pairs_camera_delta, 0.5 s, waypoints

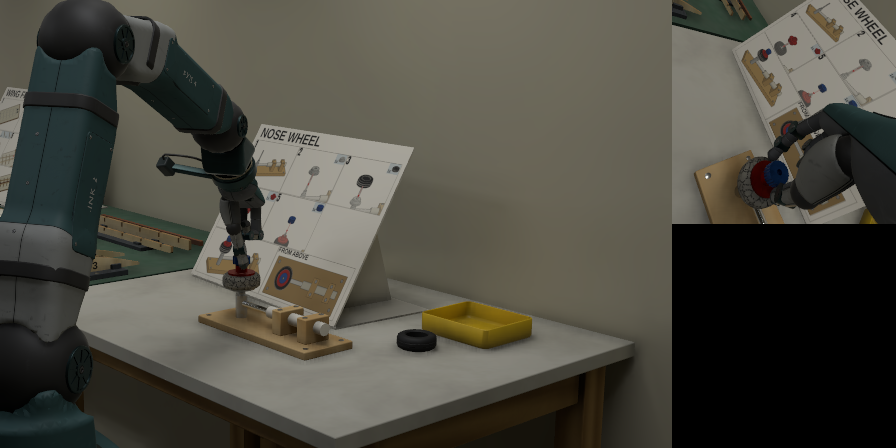R -142 48 1678, -2 98 18, 32 -17 93, 11, tips 3 29 125, 27 64 125, 7 45 70. Base. Camera 1314, 2 -98 -18

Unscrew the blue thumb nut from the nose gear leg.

position x=+0 y=+0 z=+0 grip=-11 thumb thumb_x=+14 thumb_y=+16 thumb_z=-5 index index_x=-9 index_y=-17 index_z=-5 middle middle_x=+0 middle_y=+0 middle_z=-1 | base forward=+0 left=+0 turn_left=+0.0
